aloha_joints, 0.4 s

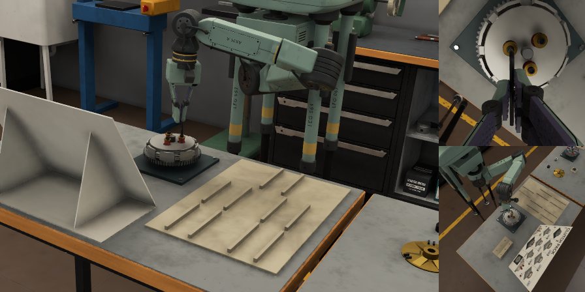R joints -58 106 64 123 63 99 -117, 585 -59 125, 4 -4 -100, 71 -70 6, 4. Torso joints 602. Base. Camera 1826 771 655, -80 -45 -38, -51 86 5
[-1.008, 1.858, 1.117, 2.138, 1.107, 1.726, -2.035, 0.04, 0.602, 0.000, 0.000, 0.000]

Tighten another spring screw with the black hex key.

[-1.073, 1.825, 1.102, 2.147, 1.076, 1.760, -1.296, 0.00, 0.603, 0.000, 0.000, 0.000]
